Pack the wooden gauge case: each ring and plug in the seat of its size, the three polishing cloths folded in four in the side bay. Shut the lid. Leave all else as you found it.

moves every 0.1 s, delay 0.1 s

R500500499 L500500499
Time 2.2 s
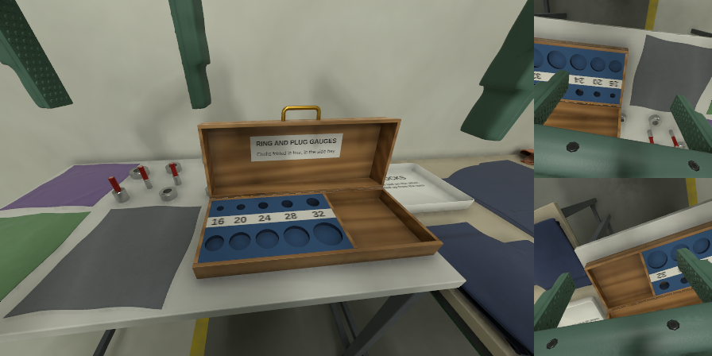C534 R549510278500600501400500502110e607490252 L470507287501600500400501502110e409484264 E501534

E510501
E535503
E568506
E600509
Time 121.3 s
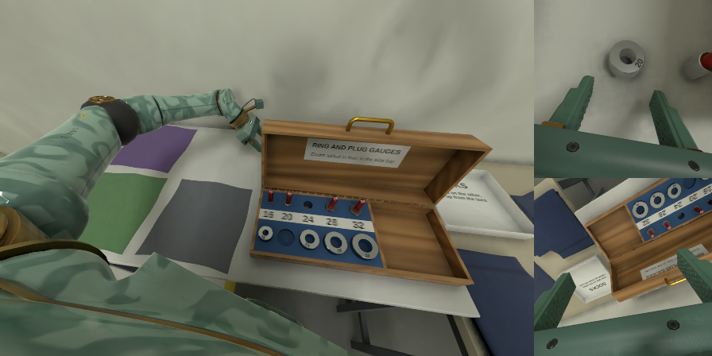C552 R565498261504599512408499539110e605479208 L500612376566575491486500401061e421552326 E523552

hold
hold
L503501499
L506502499500500500497
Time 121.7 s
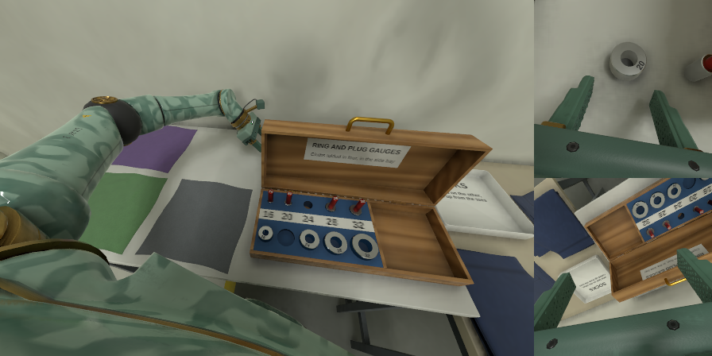C552 R565498261504599512408499539110e605479208 L500613376566575491486500401061e421553326 E523552

L510504498
L513506497500500499500
L515506496e510502502
L515505497
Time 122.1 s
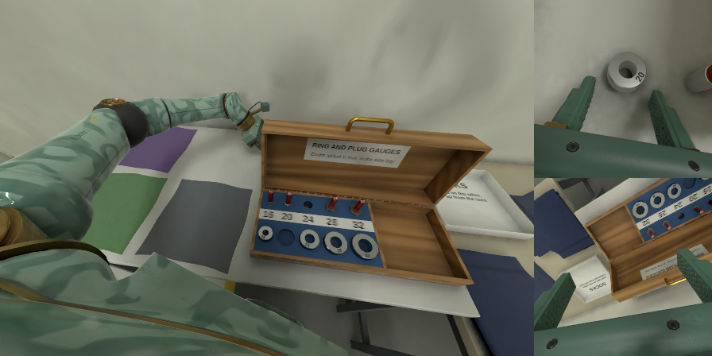C552 R565498261504599512408499539110e605479208 L505615375566574491486500401058e425554327 E523552

L514502498
L511501497500500500497
L508500498
L506500499
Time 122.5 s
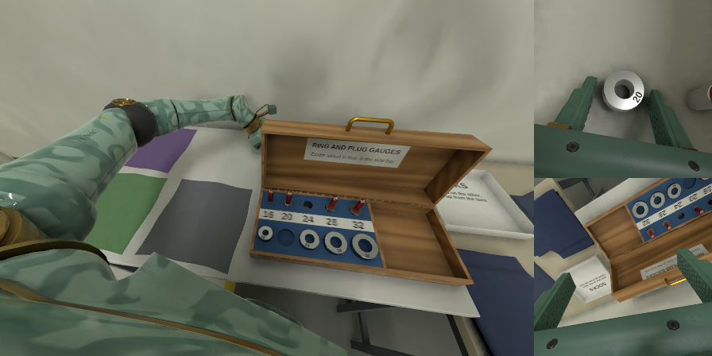C552 R565498261504599512408499539110e605479208 L510616374566574491486500401055e428554328 E523552

L503500499
hold
L500500500
hold
hold
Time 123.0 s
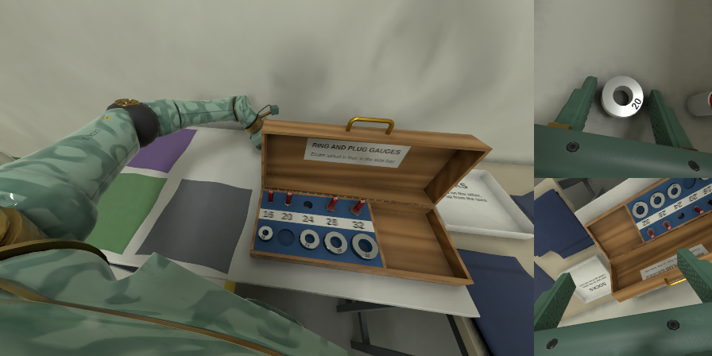C552 R565498261504599512408499539110e605479208 L511616374566574491486500401055e429555328 E523552

hold
L500499499500500500460
L500499499500500500460
L499499500500500500460
L499499500500500500490
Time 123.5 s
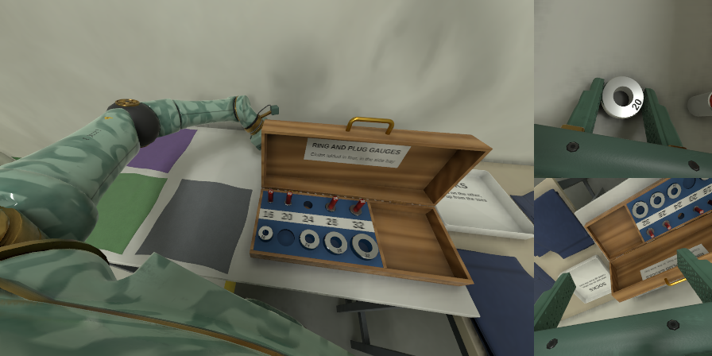C552 R565498261504599512408499539110e605479208 L511616374566574491486500401041e429555328 E523552

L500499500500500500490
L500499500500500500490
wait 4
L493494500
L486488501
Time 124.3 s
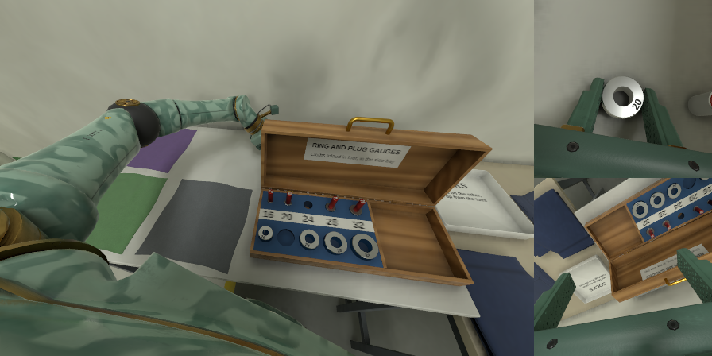C552 R565498261504599512408499539110e605479208 L510615374566574491486500401041e428554327 E523552

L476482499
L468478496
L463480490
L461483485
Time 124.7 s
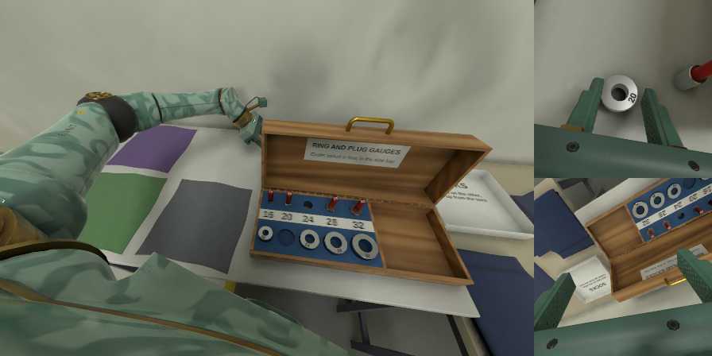C552 R565498261504599512408499539110e605479208 L498607373566574491486501401042e415549325 E523552

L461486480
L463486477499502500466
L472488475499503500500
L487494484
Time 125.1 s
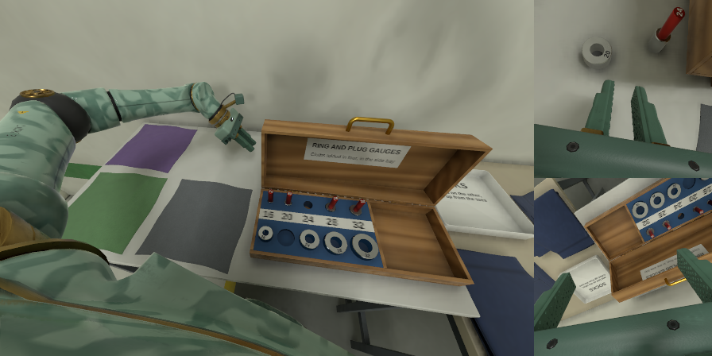C552 R565498261504599512408499539110e605479209 L484602364566574490485501401000e399545318 E523552

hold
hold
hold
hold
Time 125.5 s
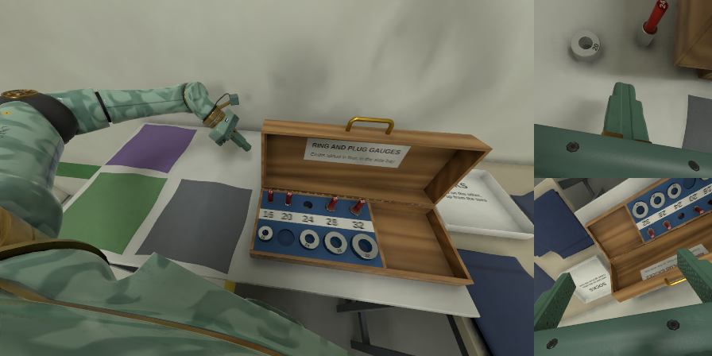C552 R565498261504599512408499539110e605479208 L483602363566574489484500401000e398545317 E523552

L502500501501500503510
L504500504501500506521
L507500508501500510500
L509501510502499513515
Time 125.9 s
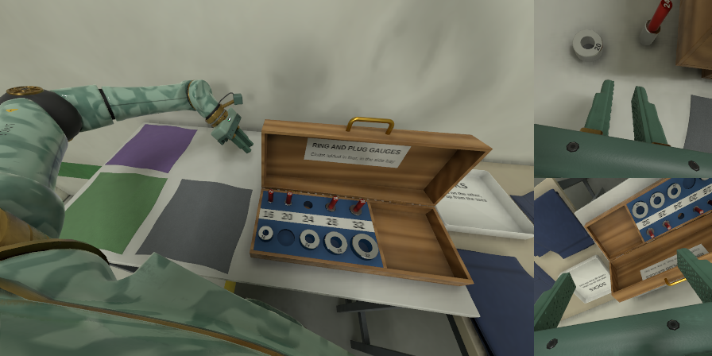C552 R565498261504599512408499539110e605479208 L484602364560580490484500401021e402543319 E523552

L510501511503499515500
L510501511503499516514
L511501511503499516500
L512501510503500516509
